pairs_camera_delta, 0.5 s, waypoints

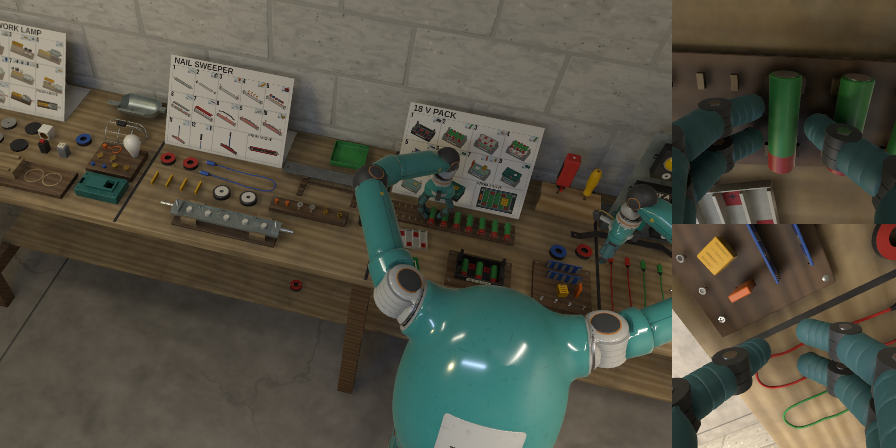R 747 88 1718, -6 65 76, 61 -58 54, 15, tips 0 -17 145, 12 16 147, -12 16 147. L 309 -34 1970, -6 66 75, 97 22 -11, 24, tips 0 21 146, 12 -20 147, -12 -20 147. Base. Camera 1485, 6 -65 -76

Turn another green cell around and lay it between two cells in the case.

R: position x=+0 y=+0 z=+0 grip=+1 thumb thumb_x=+0 thumb_y=+0 thumb_z=+0 index index_x=+0 index_y=+0 index_z=+0 middle middle_x=+0 middle_y=+0 middle_z=+0 | L: position x=+0 y=+0 z=+0 grip=-23 thumb thumb_x=+0 thumb_y=-9 thumb_z=-2 index index_x=+0 index_y=+5 index_z=-1 middle middle_x=+0 middle_y=+7 middle_z=-1 | base forward=+0 left=+0 turn_left=+0.0
